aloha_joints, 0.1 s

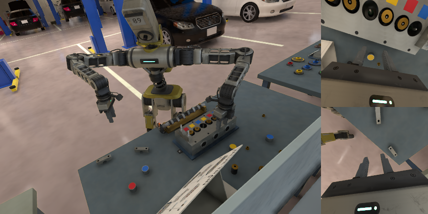R joints 108 31 -107 96 -75 82 -42, 456 -116 221, 0 0 -100, 97 24 0, 35. L joints 105 91 -116 110 -90 82 -106, 331 433 127, -4 -6 -100, -82 57 0, 46. Torso joints 456. Base. Camera 1043 408 758, -76 -31 -57, -29 95 -14
[1.837, 1.586, -2.017, 1.918, -1.567, 1.424, -1.850, 0.42, 1.887, 0.540, -1.862, 1.678, -1.313, 1.423, -0.734, 0.32, 0.456, 0.000, 0.000, 0.000]

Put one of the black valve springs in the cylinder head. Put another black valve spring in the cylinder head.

[1.818, 1.560, -2.012, 1.839, -1.535, 1.400, -1.744, 0.42, 1.887, 0.539, -1.862, 1.678, -1.313, 1.423, -0.734, 0.32, 0.456, 0.000, 0.000, 0.000]
